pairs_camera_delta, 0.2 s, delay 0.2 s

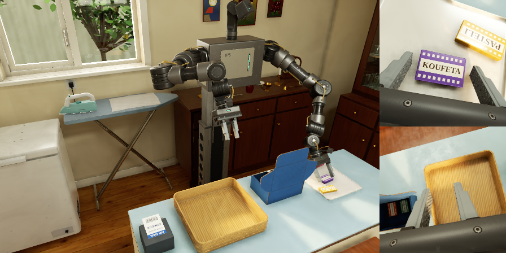R 176 41 1131, 21 97 -8, -93 18 -32, 34. L 749 279 1496, 31 94 -18, -90 22 -39, 89. Base. Camera 1795, -1 -88 -47

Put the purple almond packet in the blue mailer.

R: position x=+0 y=+0 z=+0 | L: position x=+1 y=+0 z=+0 rotation rx=+0.5 ry=-0.5 rz=-0.1 grip=-25 | base forward=+0 left=+0 turn_left=+0.0
